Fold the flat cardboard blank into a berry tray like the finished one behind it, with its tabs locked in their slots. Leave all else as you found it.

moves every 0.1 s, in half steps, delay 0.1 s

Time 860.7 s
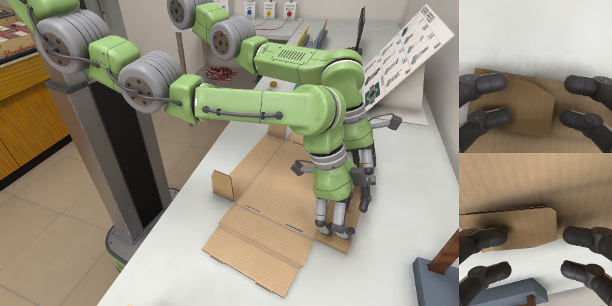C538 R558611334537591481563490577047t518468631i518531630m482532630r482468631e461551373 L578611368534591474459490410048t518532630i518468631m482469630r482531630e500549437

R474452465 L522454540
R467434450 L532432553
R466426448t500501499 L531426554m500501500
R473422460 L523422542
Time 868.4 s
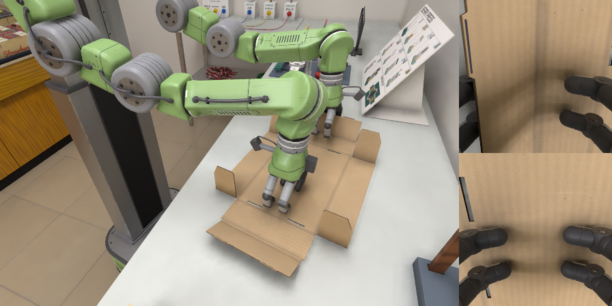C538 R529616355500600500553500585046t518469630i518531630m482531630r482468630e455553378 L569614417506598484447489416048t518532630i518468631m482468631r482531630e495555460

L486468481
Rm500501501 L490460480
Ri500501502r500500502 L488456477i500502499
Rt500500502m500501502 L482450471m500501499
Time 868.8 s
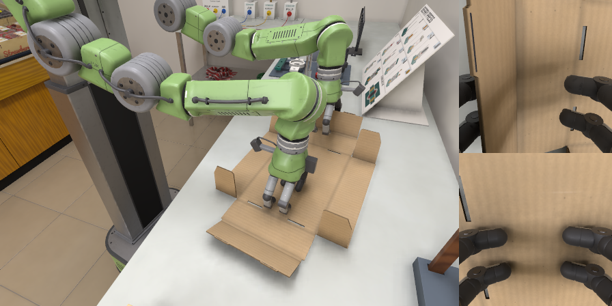C538 R529616355501600500553500585046t518469630i518531629m482531630r482468629e456553378 L566607413506598484447489416049t518532630i518467631m482467631r482531630e494554459

L478450464i500503499m500502499
L475456459m500503499
Rt501500501i500502502r500500502 L472464454
L470474451m500504499
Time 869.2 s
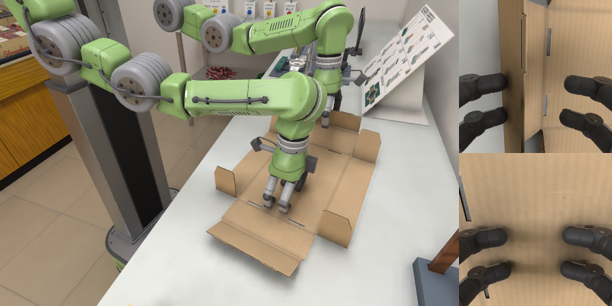C538 R529616355501600500553500585046t518469630i518531630m482531630r482468630e456553378 L562598406506598484447489416047t518532630i518469630m482466631r482531630e493551456

L471482452i500499500m500505499
Rt500499501i500502502m500502502r500500502 L481492469
L493498488m500505499
hold
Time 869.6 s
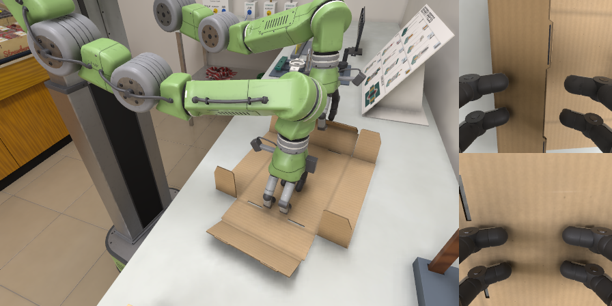C538 R530616355501600500553500585046t519469630i518531630m482531630r482469630e456553378 L557595399506599484447490416047t518532630i518469630m482468630r482531630e492549452

Lm500504499
Ri500503503 L499498498t500498500i500503500m500501500r500498500
L497476495t500496500i500505500m500500501r500495500
Rt499499502r500500503 L494454490m500499500
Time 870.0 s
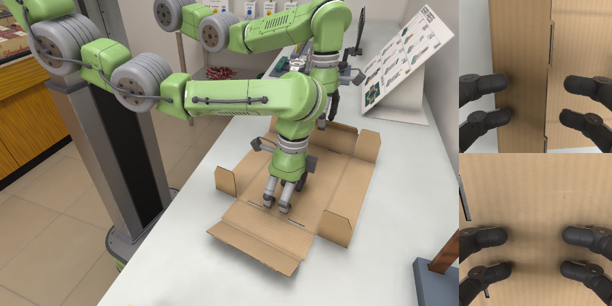C538 R530616355501600500553500585046t519469630i518531630m482531630r482469630e456553378 L557594399506598484447489416045t518531630i518470630m482469630r482531630e492549452

Rm500503502 L490442483503500501500t500498500i500501500m500501500r500499500
L484452474508500502500t500497499i500504499m500507498r500497499
Rt500498501r500499502 L471504457520500506500
R496514500i500503502 L463566447528500511500t500496499i500505498m500507498r500495498
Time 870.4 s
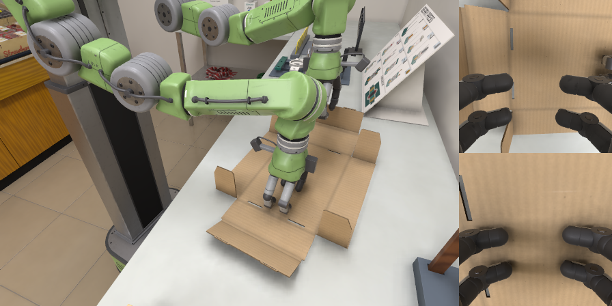C538 R529616355501600500553500585046t518469631i518531631m482531631r482469631e456553378 L554584395505599487447492416037t518527630i518474630m482472630r482527630e493544449

R496492500 L475604464522500510500t500500501i500499501m500500501r500500501
R493462497e497486499 L495610491t500497500i500507499m500506499r500493499
R484432482500500493500t500500499m500501500e480486494 L502604511t500501501i500498502m500499502r500502502
R472416461501500483500t500501499i500499499m500499499r500500499e461494486 L501588513i500498501
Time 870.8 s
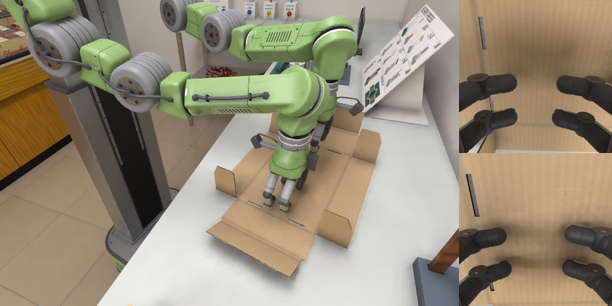C538 R529611354500600501553499585050t518467632i518534633m482533632r482468633e455552378 L551605389499600501447501415031t518525630i518478629m482477629r482523629e495546441

R451426431503502477500i500498498m500498498r500500498e448504476 L497566511
R441440407503502477500e445506468 L498550504
R436468396501500486500r500500499e458504465 L500534500m500499500
R439492399e471502464 L498532501
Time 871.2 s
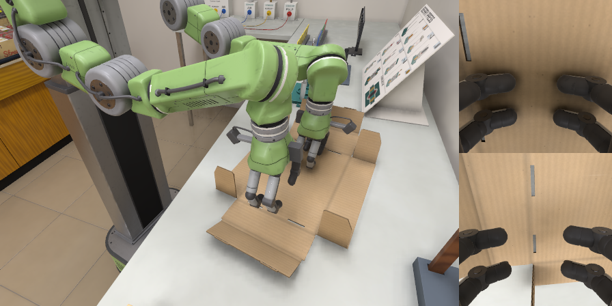C538 R520597340516599502553490584047t518469631i518532631m482532631r482468631e445553374 L551616390500600500447500415035t518525630i518475630m482475629r482525629e494551443

R448510410500500500500e482500467 L498534504
R460518423e485500472 L498532504i500499502
R470544443e484510482 Lt501502502m500499503r500503503
R479564461 Lt501502503i500499503m500499504
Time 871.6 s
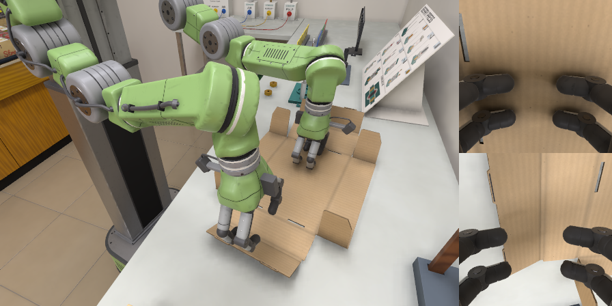C538 R509599322518598502553489584047t518468631i518532631m482531630r482468631e439553368 L551616390501600499447500415035t518525629i518474629m482474628r482524628e494551442

R489552478 Lr500503504
Li500499503r500504504
R503504498 Li500499504m500499505r500504505
Lt500503504r500505505
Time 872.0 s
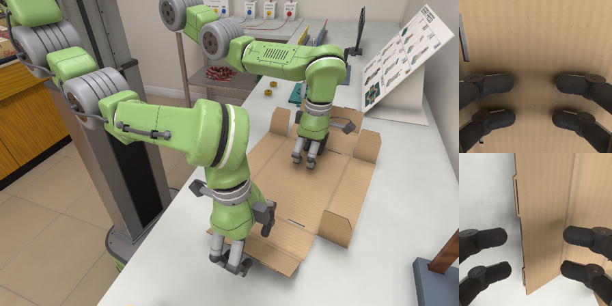C538 R507607318517598502553489584047t518468631i518532631m482531630r482468631e438556366 L551616390501600499447500415035t519525629i518474629m482474629r482524629e494552442

hold
Lt500504503i500499504m500499505r500506505
hold
R508504498 Lt499504503r500507505
R510506496
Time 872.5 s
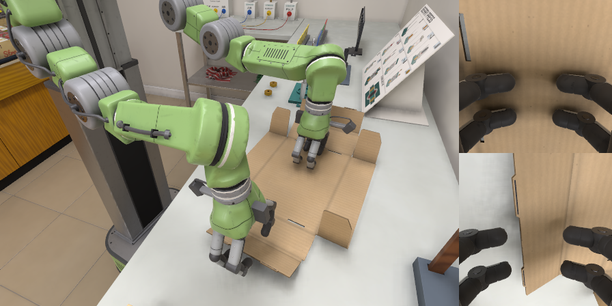C538 R507607319517598501553490584047t518468631i518532631m482531630r482468631e438556366 L551616390501600499447500415035t519525631i518475630m482475630r482525630e495551442

R508504498 Lt499504503m500498505
Li500498503r500507504
Li500497503
Lt500504502m500497504r500508504
R505520501
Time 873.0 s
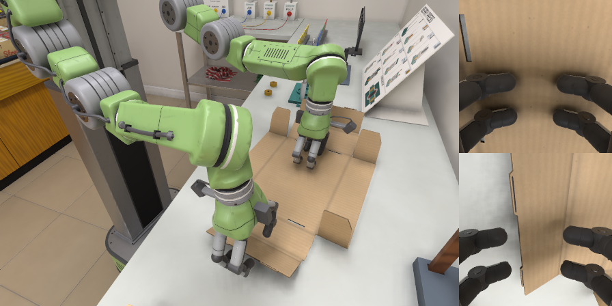C538 R507607318517598501553490584047t518468631i518532631m482531630r482468631e438556366 L551616390501600499448500415034t518526631i518475631m482475630r482525630e495551442

R510544505500502500500 Li500496503m500496504
R516544514
R520524521 Lt501504502
R523508530 Lm500495505r500509505
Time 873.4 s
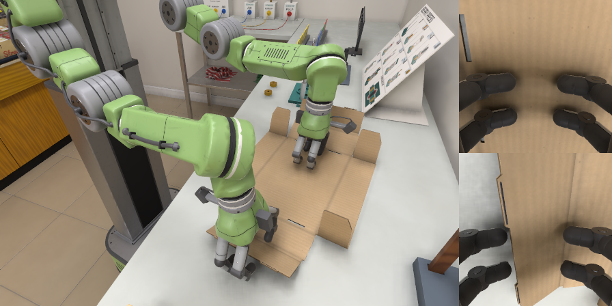C538 R509613320517599501553490584047t518468631i518532631m482531630r482468631e439558367 L551616390501600499448500415035t518526631i518475631m482475630r482525630e495551442

R526504538 Li500495503
R526498538
R523492530 Lm500494505
R518482522 Lr500510505
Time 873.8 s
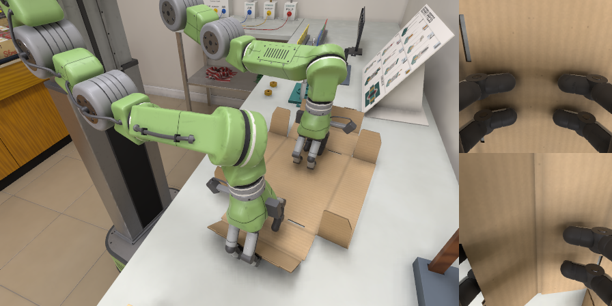C538 R513614327517598501553490584047t518468631i518532631m482531630r482468631e440558370 L551616390501600499447500415036t519526631i518475630m482475630r482525630e495551442

R514472515 Li500495503
R514464515r500502499
R516458518r500503499 Lt500503502i500495503m500494505r500511505
R520456525 Lt499503502i500494503
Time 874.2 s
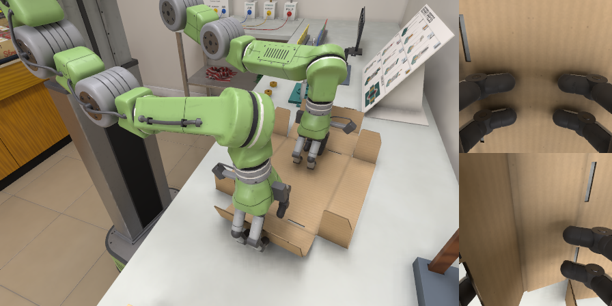C538 R516608331518598501553490584048t518468631i518532631m482531630r482467631e441557371 L551616390501600500448500415036t519526631i518475630m482475630r482525630e495551442

R523456530 Lm500493505
R529460536r500503499
R532466541t500502499 Lr500512505
R532476544
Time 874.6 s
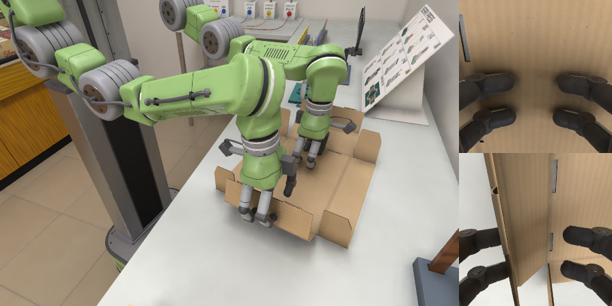C538 R520599337518598501553490584049t518467631i518532631m482531630r482468630e443554373 L551616390501600500448500415037t518526631i518474630m482474630r482525630e495551442

R533484546r500500501 Lt500503502
R524492532t501503499r500499501 Lr500512505
R513498513t501503499
Rr500499500 Lr500512505
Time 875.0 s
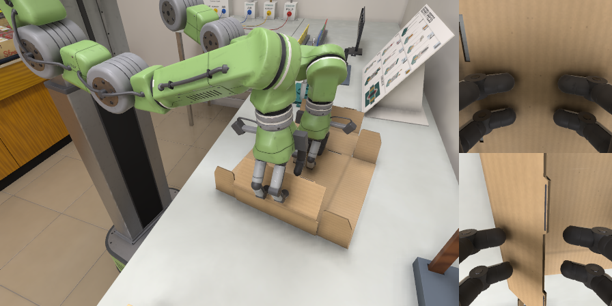C538 R525595346517598501553490584048t518468631i518532631m482531630r482470631e447552375 L551616390501600500448500415037t518527631i518474630m482474630r482525630e495551442

Lt501502502
Rt500501500i500499500m500499500r500501500 Lr500513505
R504488500t499499501i500495500m500495500r500505500
R507468503
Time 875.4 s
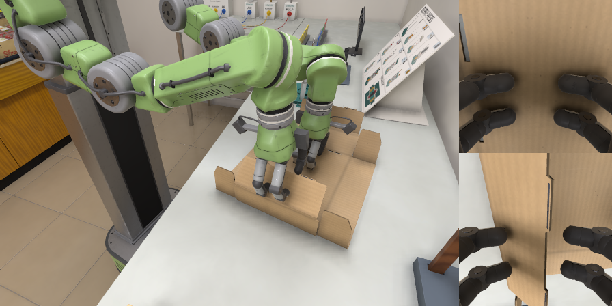C538 R525595346517598501553490584047t519469630i518532631m482531630r482469631e447552375 L551616390501600499447500415037t519527631i518474630m482474630r482526630e495551442

R510448508i500495500m500495500r500505500 Lm500493505
R512440512i500495500m500495500r500505500
R499454510501500506500i500495500m500495500r500501500 Lt500502502r500512506
R478484506503500517500i500495500m500495500r500499500 Lr500511506
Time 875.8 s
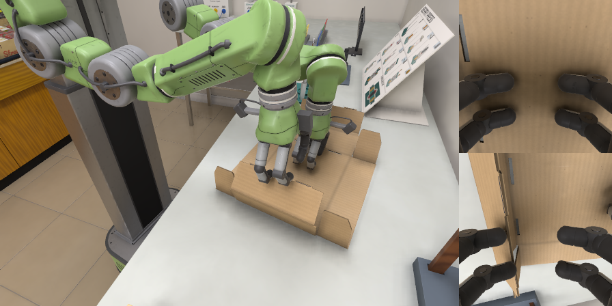C538 R526585348518598501553490584042t518468631i518526631m482526630r482474631e449548375 L551616390501600499447500415037t519527631i518474630m482474630r482527630e495551442

R449506505503498524500i500495500m500495500 L498514501501502502500t499501502
R425514508503498524500i500495500m500495500 L497484495
R411516519502500522500i500495500m500495500e449486520 L482472478e499498498
R404516531501500521500i500495500m500495500 L460474461t500499499i500501500m500498501r500506502
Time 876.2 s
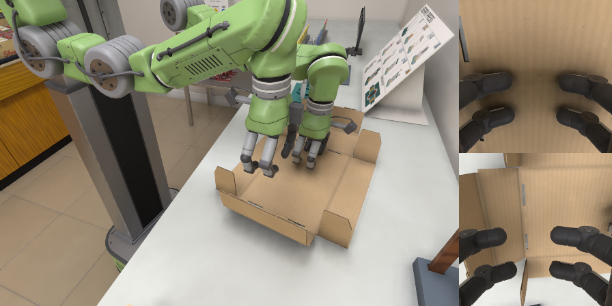C538 R517584349505600503554495584036t518468631i518520631m482520630r482474631e446544376 L551615389499600500447500415041t518527632i518470633m482470634r482531634e495550442

R395514548i500495500m500495500 L433484447t500499498i500504498m500505497r500493496
R388518559497500502500i500495500m500495501 L418494438m500506496r500490495
R393522563495500496500t500499501i500495500m500495500 L431502444i500503498r500490495
R402528558497500495500i500495500m500495500 L453516461
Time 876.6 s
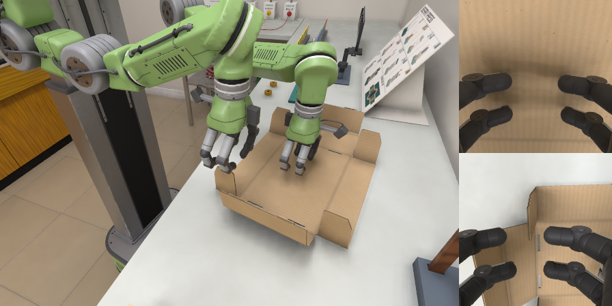C538 R496587358497600502554500584030t518468631i518514631m482514631r482473631e429546384 L540611379500600500447500415038t518526631i518472632m482471633r482531633e490551438

R432534542501500502500i500495500m500495500 L479526480m500501499
R467542523508500514500i500495500m500495500 L493530493
R495556508516500526500i500495500m500495500 L502530499
R507566500521500534500t500501500i500498499m500498499r500502499 L501532502
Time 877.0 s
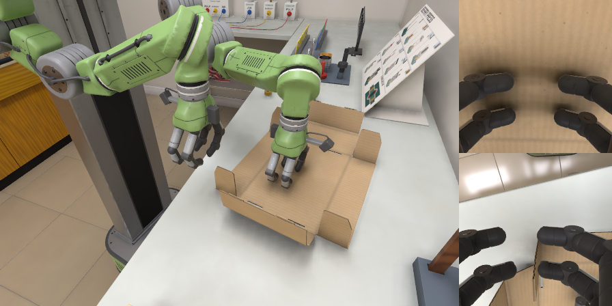C538 R482593366496600502554500584026t518467632i518509631m482509631r482473631e415551390 L533615373500600500447500415037t518527631i518473631m482474631r482526630e488552435

R515552493518498529500t500510497i500488492m500488492r500515494 L500534504i500500501
R523528488511500519500t500502498i500498500m500498500r500503500 Li500501501m500501501r500499501
R529506482505500509500t500502499r500504501 Lt500497500i500507500m500507500r500494500
R531490478500500500500t500500501r500502503 Lt500493498i500512497m500512497r500488497
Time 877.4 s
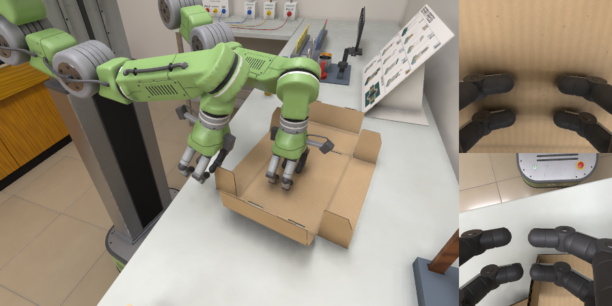C538 R484603366477596514554500584012t518473630i518501627m482500627r482482628e427548385 L533616372501600499447499415036t518526629i518474629m482474628r482525629e488552435

R531482478497500495500t500500501 Lt500492498i500513496m500513497r500487496
R534478479496500493500t500499500r500505501e518484491 Lt500494500i500508499m500508499r500493499e499510503
R539478479495500491500r500505500e523480488 Lt500499502i500500502m500500502r500501502e499510503
R544482476495500491500r500505499e528486488 Lt500503504i500495504m500495504r500506504
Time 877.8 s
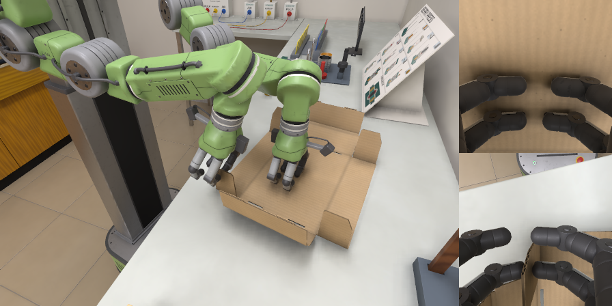C538 R490600361479597513554500584017t518471631i518504631m482504630r482483631e433546382 L534617371501600498446499416018t518519625i518485625m482485624r482514625e488553435

R549490472495500491500r500506499 Lt500504504i500493504m500493504r500508504
R551496469495500491500t500495503r500505500 Lt500505504i500492504m500492505
R549504470496500493500t500503501i500490494m500490494r500510495 Li500491505m500491505r500508505
R545510470496500493500t500513496i500481485m500480485r500518487 Lt500505504r500508505
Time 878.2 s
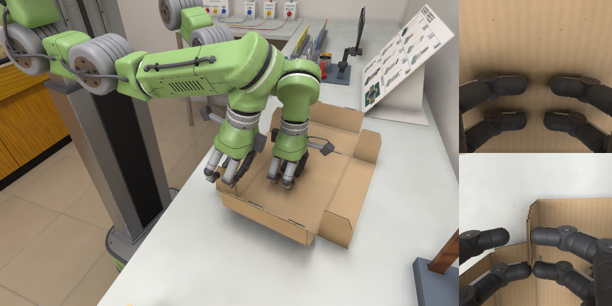C538 R500598355484598510554500584019t518470631i518504631m482504631r482489631e440544379 L534617372501600498446499416019t518520626i518484626m482485625r482516625e488553435

R542516472496500493500t500498501i500501501m500501500r500499500 Lm500492505
R538522477495500491500t500497499m500502501r500504501 Li500492504m500492505
R527498483493500488500t500498500r500503501 Lt500505504r500508504
R515460491490500483500t500499498
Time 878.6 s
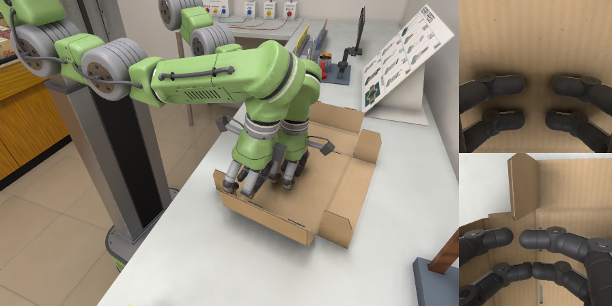C538 R509601350488599508554500584011t518471632i518498627m482504630r482490630e446546376 L534617372501600498446499416022t518520627i518483626m482483626r482517626e488553435

R527442483485500476500t500499500r500504500 Li500493504
R552450470480500470500 Lr500507504
R583466452478500469500r500504499 Le500498500
R604478436479500466500 Lm500493504
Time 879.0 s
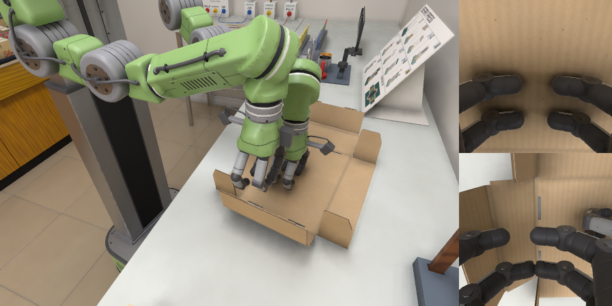C538 R516592345504600497554500584017t518470631i518504631m482506631r482493632e445547376 L534617372501600498446499416024t518521627i518481627m482482626r482519626e488553435

R617488426480500468500t500500501i500498499m500497498r500504498 Li500494504
R622498423481500472500t500506500i500488491m500486490r500515490
R623502420481500476500t500498500i500501500m500498499r500503499
R621504422483500475500t500499499m500499500r500501500
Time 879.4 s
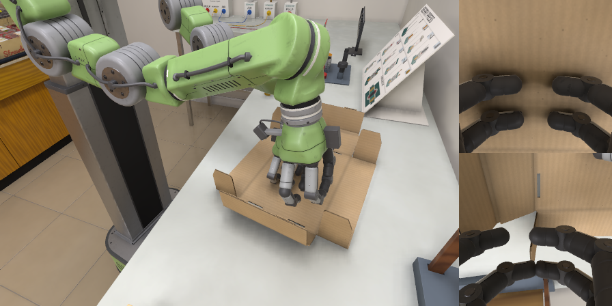C538 R539589331524596484553501584013t518471631i518501629m482506631r482494631e455546371 L534617372501600498447499416024t518521627i518481627m482482626r482519626e488552435

R600504434483500475500
R572508453483500475500i500503502m500499499r500501499
R539530476487500482500
R513560494
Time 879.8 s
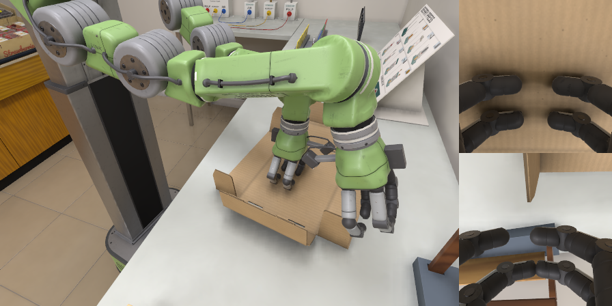C538 R560589317538588473554502584017t518470631i518504630m482507632r482493632e466540366 L534617372501600498447499415024t518521627i518481627m482482626r482519626e488552435

R496570505t500500502i500496497m500495496r500505496
R487556510t500507500i500485490m500485489r500516488
R481528514502500499500t500516496i500478482m500477481r500524480
R474508518504500502500t500518494i500479482m500475479r500525478
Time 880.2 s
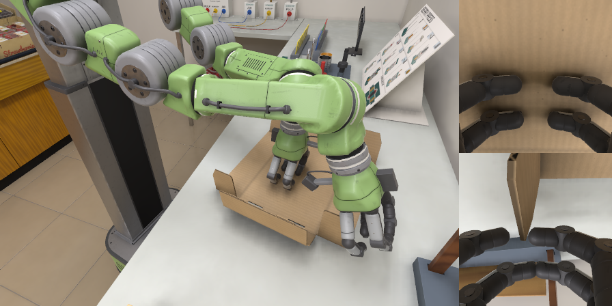C538 R560601317541586471554503584012t518471632i518500628m482506630r482494630e464544367 L534617372501600498447499415024t518521627i518481627m482482626r482520626e488552435

R470492520505500504500t500494503i500512508m500502501r500498501
R469482522509500506500t500508501m500501501
R465480524510500508500t500508500m500502501
R457486529509500511500
